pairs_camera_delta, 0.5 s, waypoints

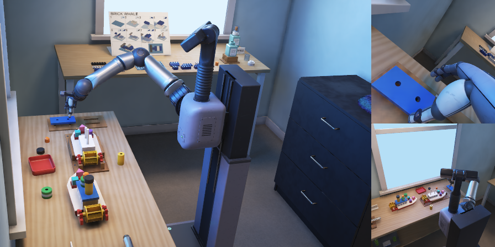R -553 -57 2138, -34 87 36, -34 -47 81, 73, tips 13 -4 104, 20 82 105, 5 82 105, -8 34 55. Base. Camera 1063, 11 -88 -46

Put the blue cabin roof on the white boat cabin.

position x=-8 y=+22 z=+9 rotation rx=+0.1 ry=+0.0 rz=+0.1 grip=-6 thumb thumb_x=+0 thumb_y=+7 thumb_z=+1 index index_x=+0 index_y=-3 index_z=+0 middle middle_x=+0 middle_y=-4 middle_z=+0 ring ring_x=+0 ring_y=+0 ring_z=-1 | base forward=+0 left=+0 turn_left=+0.0
